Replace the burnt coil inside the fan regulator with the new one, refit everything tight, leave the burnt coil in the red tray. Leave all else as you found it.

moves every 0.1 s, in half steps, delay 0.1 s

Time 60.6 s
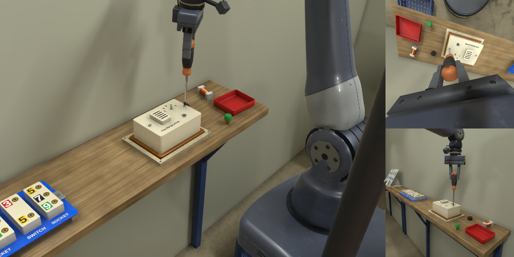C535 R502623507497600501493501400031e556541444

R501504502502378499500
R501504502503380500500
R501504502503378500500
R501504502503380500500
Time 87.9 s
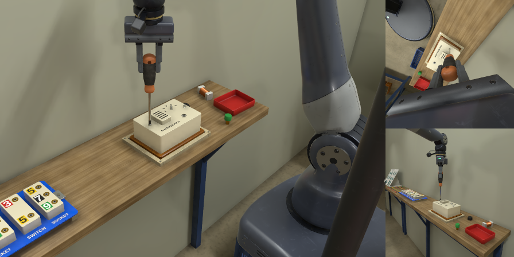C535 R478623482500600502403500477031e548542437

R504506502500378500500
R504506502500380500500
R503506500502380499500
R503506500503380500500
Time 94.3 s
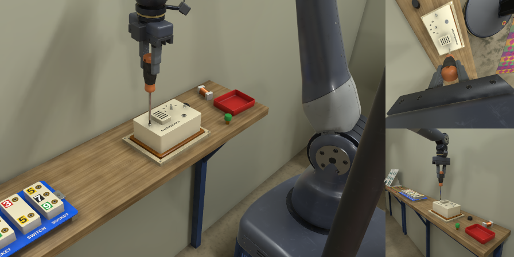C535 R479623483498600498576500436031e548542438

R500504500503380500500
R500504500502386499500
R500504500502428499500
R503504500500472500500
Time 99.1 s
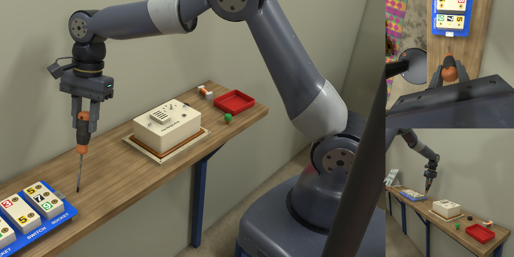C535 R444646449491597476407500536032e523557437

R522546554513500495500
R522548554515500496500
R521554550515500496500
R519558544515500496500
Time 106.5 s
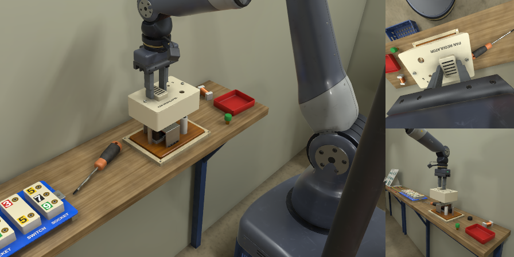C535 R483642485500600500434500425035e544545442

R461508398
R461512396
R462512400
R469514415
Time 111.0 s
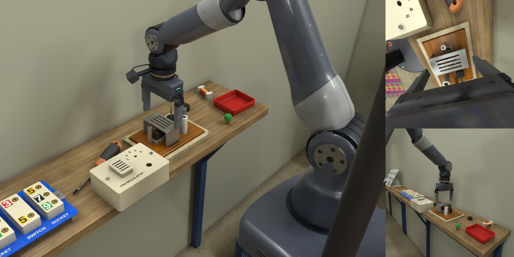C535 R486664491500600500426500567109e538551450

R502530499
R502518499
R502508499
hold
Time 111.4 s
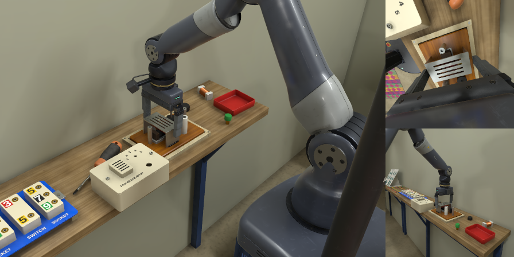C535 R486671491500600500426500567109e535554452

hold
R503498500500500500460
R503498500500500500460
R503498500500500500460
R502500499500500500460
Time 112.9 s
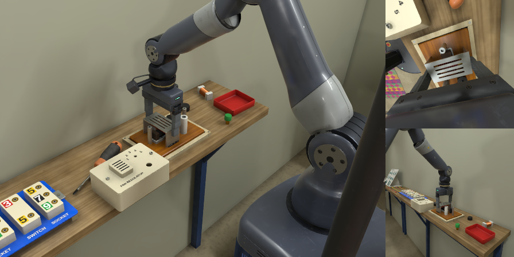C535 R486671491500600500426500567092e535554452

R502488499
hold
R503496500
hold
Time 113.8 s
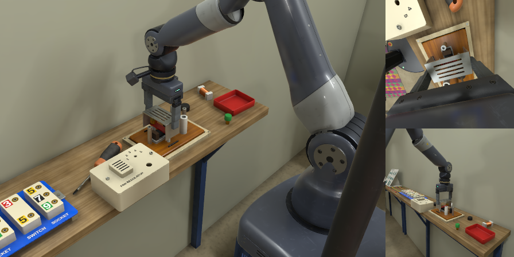C535 R486665491500600500426500567092e537552450

R521434517
R532446531
R542466544
R551482552
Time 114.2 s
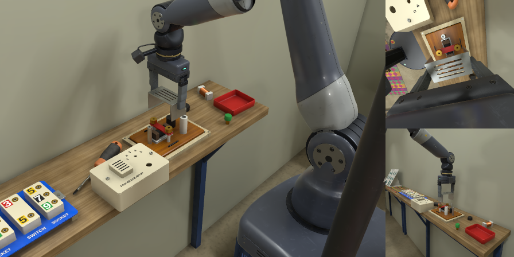C535 R490651495500600500426500567092e544547448

R561496562
R567506569
R568522571501502502500
R559540563
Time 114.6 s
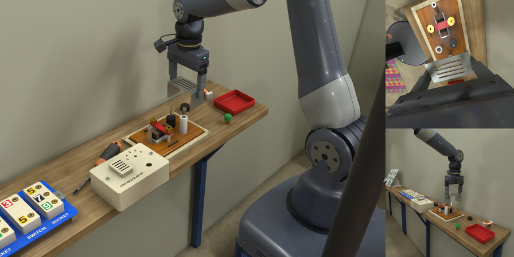C535 R502650507500600499426500567092e549547452

R549562550
R541576542502500499500
R532576531
R523564523
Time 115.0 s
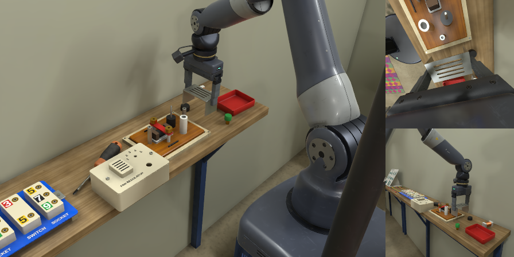C535 R513663518499600500426500568092e550552462

R511546511
R504532502
R502520499
R502512499500500500518
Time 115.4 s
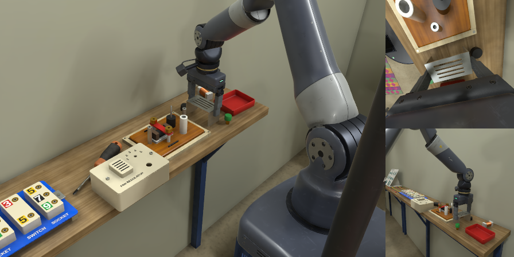C535 R516675522500600500426500568092e548557469

hold
R500500500
hold
hold
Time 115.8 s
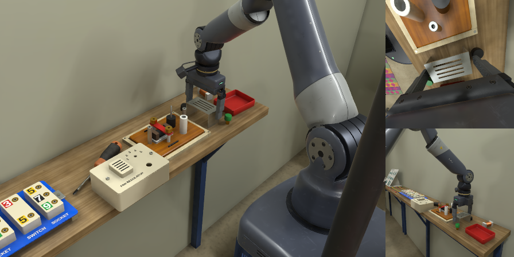C535 R516676522500600500426500568110e548558469

hold
R500478497
R502458496500502500460
R498450491500506500460
R492454483500514500460
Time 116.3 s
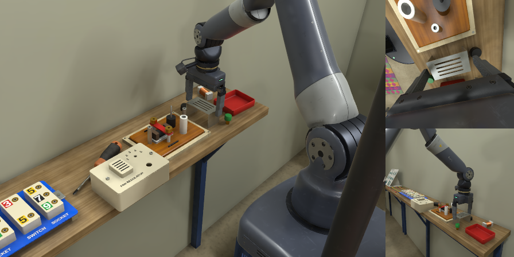C535 R515671521500600500427500568108e549556467

R477460464500534500460
R464470442500556500460
R454478425498570501460
R447480417498578501461
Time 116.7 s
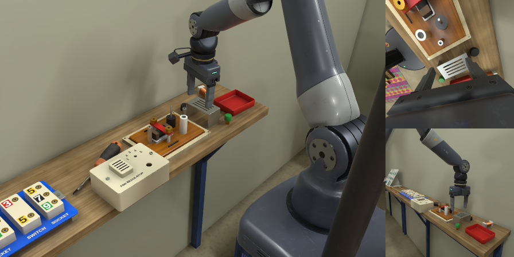C535 R511663514500600500446500584072e549551460

R446480415498580501500
R447482417498580501500
R456486431498568501500
R467494445497554500500
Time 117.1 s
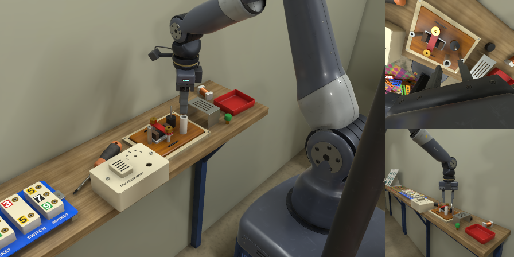C535 R499659497500600501501499600036e546547450

R474508457499542498500
R482518471500530500500
R491516482498518501500
R495508491498510501500
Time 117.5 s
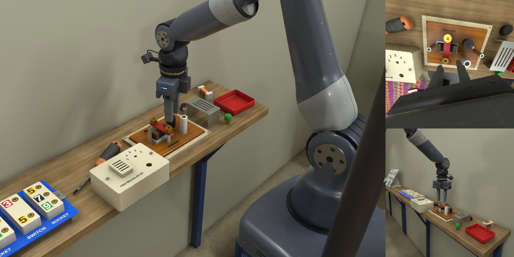C535 R492661487500600501533499594033e543547446

R499504496
R500502497
hold
hold
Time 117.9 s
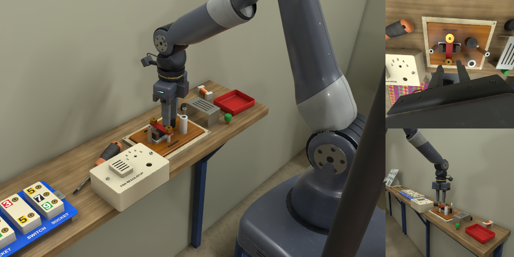C535 R492662486500600500537500593033e542547446

hold
R502510499
R500524497
R499530496
R500530497
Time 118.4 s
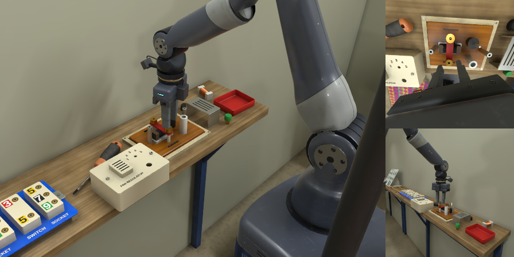C535 R491664485500600500537500593033e541548447

R502522499
R502514499500502500500
R502506499
hold
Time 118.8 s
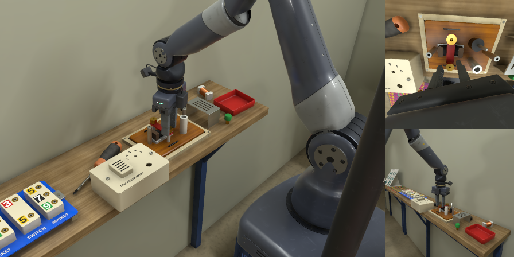C535 R491670485500600500537500593033e538550449

hold
R503498500501500502467
hold
R501498502500500500500
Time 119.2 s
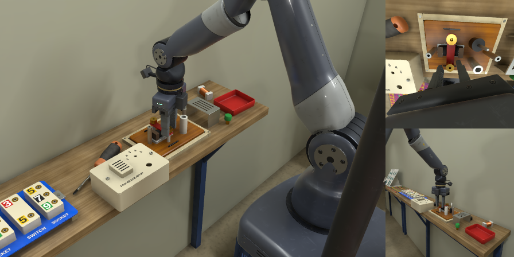C535 R491670485500600500538500592033e538550449

R500500500
hold
hold
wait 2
R500500500500452500500
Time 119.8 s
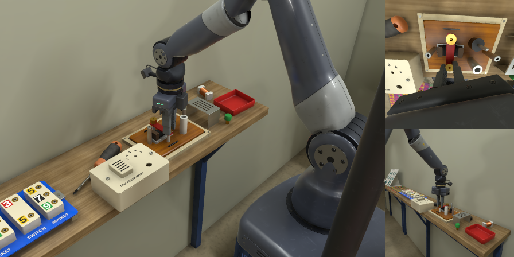C535 R491670485500600500538500593017e538550449

R500500500500404500500
R502500499501386502500
R502500499501384502500
R502500499503386500500
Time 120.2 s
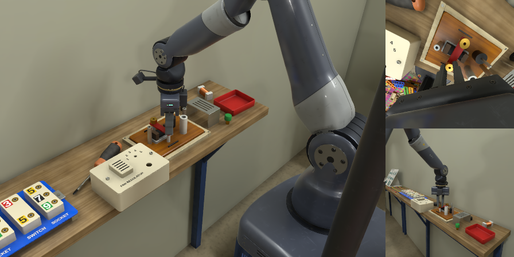C535 R491670485500600500483500599017e538550449

R502500499503384500500
R502500499502386499500
R502500499502386499500
R502500499501386502500
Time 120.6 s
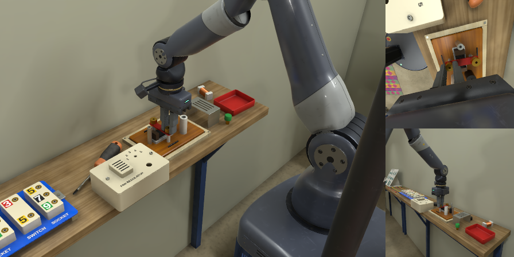C535 R491670485500600500415500552017e538550449

R503500498501386502500
R503500498503384500500
R503500498502386499500
R502500499500384500500
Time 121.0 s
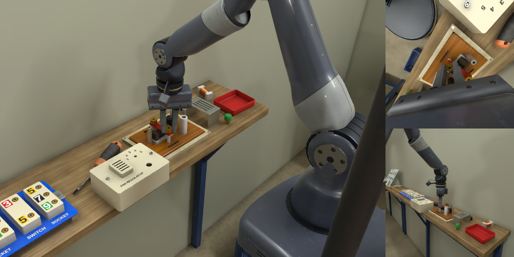C535 R491670485500600500402500481017e538550449

R504500499500384500500
R504500499502384499500
R503500500502386499500
R503500500502384499500
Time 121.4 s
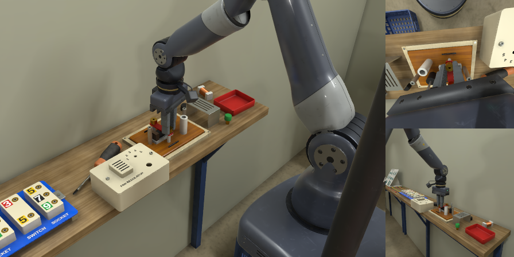C535 R491670485500600500460500409017e538550449

R503500500503386500500
R504500502503388500500
R504500502503386500500
R504500502503386500500
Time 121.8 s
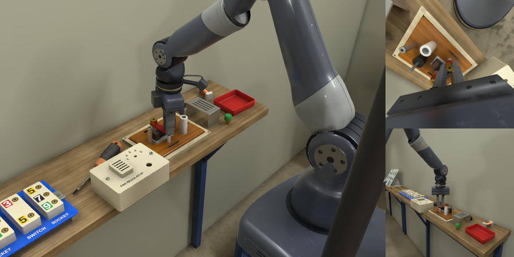C535 R491670485500600500543500410017e538550449

R502500503503386500500
R502500503503384500500
R502500503503386500500
R502500503503384500500
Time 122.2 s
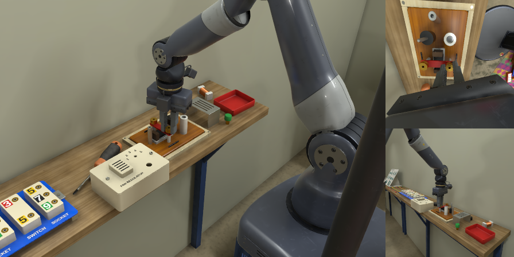C535 R491670484500600499596499472017e538551449

R502500503504392502510
R500500503502434503500
R500498503501476502500
R501498502
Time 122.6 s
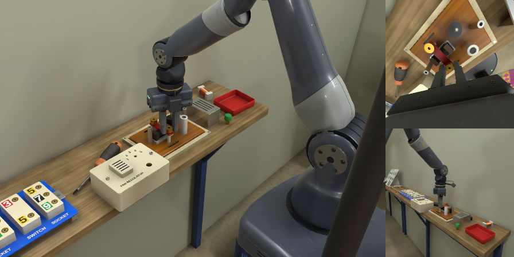C535 R491670485500600500591500542027e538550449

hold
hold
R502498499500550500500
R502498499500600500500
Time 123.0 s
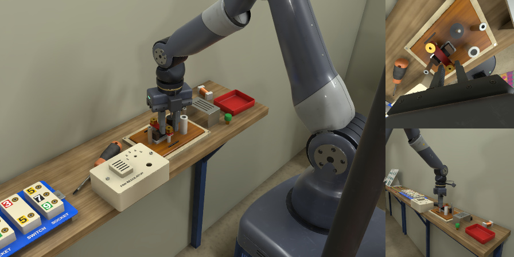C535 R491670485500600500592500540027e538550449

R502500499500620500500
R503500500498618501500
R503498500498618501500
R503498500500620500500
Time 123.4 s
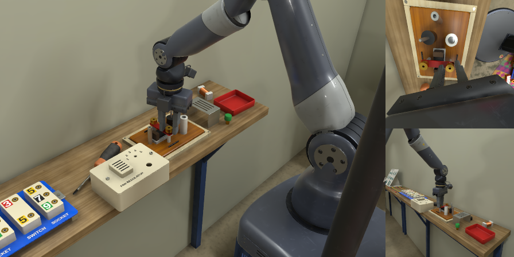C535 R491670485500600500594500465027e538550449

R502498499500620500500
R502500499498622501500
R500500500498620501500
R501498502498620501500
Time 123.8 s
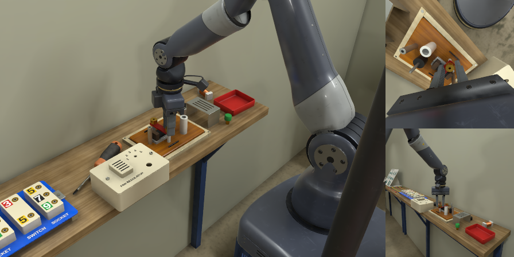C535 R491670485500600500520500402027e538550448

R502498499498618501500
R502498499498620501500
R502500499497620500500
R503498500497622500500
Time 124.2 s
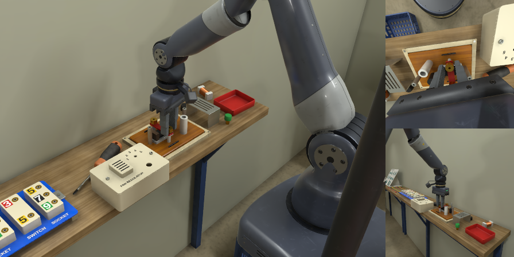C535 R491670485500600500446500416027e538550448

R503498500500618500500
R503498500500620500500
R502500499498620501500
R502500499498620501500
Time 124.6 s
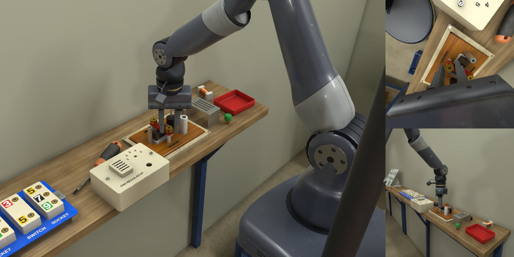C535 R491670485500600500400500501027e538550448

R503500500500622500500
R503498500500620500500
R500498500498620501500
R500498500498622501500
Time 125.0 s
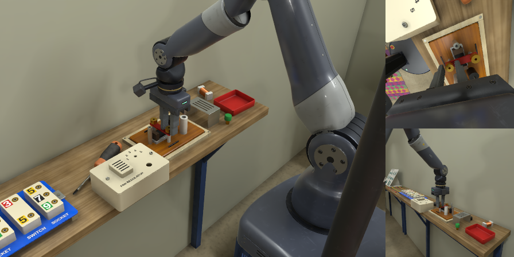C535 R491670485500600500439500579027e538550449

R503500500498618501500
R503498500500612500473
R502498499500572500500
R502498499500526500500
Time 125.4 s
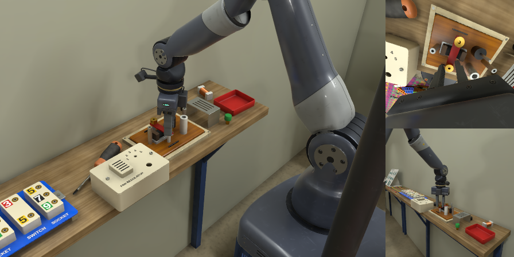C535 R491670485500600500510500599027e538550449

hold
hold
hold
hold
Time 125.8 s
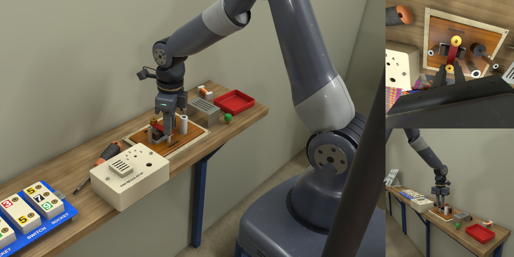C535 R491670485500600500522500598019e538550449

hold
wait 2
R500500500500450500500
R500500500500400500500
R500500500501380502500
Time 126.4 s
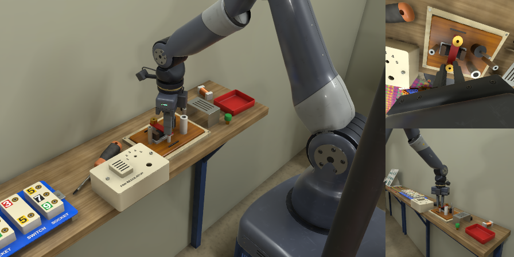C535 R491670485500600500508500600018e538550449

R500500500501382502500
R501500502503382500500
R501500502503380500500
R500500500501380502500
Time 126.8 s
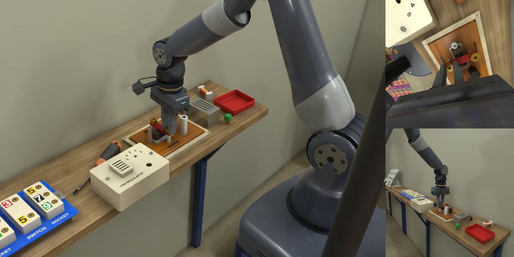C535 R491670485500600500427500569018e538550449

R500500500501380502500
R500500500501378502500
R500500500501380502500
R500500500501380502500
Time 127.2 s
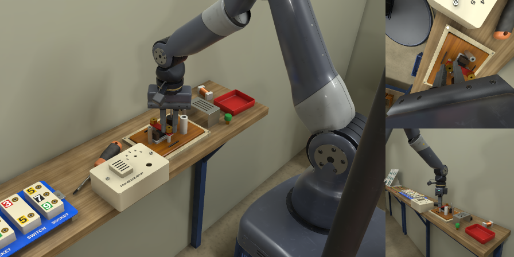C535 R491670485500600500401500486018e538550449

R500500500501378502500
R500500500503382500500
R500500500503380500500
R500500500501378502500
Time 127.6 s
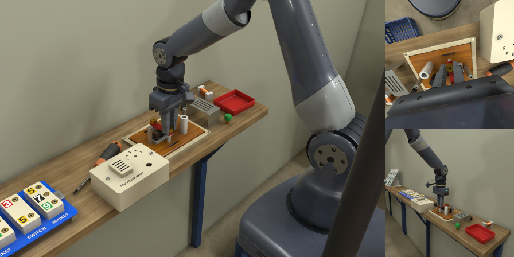C535 R491670485500600500448500414018e538550449

R500500500501378502500
R500500500503380500500
R500500500503380500500
R500500500503380500500
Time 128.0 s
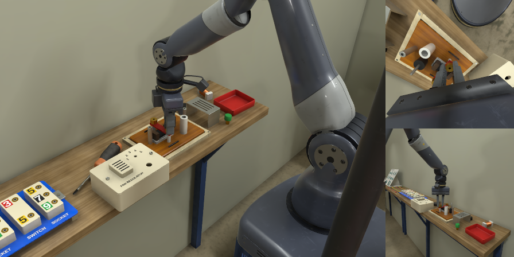C535 R491670485500600500525500403018e538550449

R500500500501382502500
R500500500501382502500
R500500500501380502500
R500500500501380502500
